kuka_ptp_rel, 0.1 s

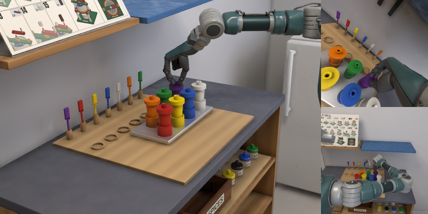R joints 68 60 -70 97 57 -59 37, 619 -269 122, 4 0 -100, 100 6 4, 6, tips 15 35 124, 24 54 125, 6 59 126, -10 43 56, -22 41 51. Torso joints 692. Base. Camera -55 961 613, 47 -79 -38, -86 -50 -2

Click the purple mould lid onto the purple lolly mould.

PTP_REL {A1 -0.10, A2 -0.30, A3 -0.07, A4 -0.59, A5 0.35, A6 -0.10, A7 -0.42}
GRIP(0.0)
SET_thumb({thumb_x 0.9, thumb_y 1.0, thumb_z -0.1})
SET_index({index_x 0.2, index_y -1.9, index_z -1.1})
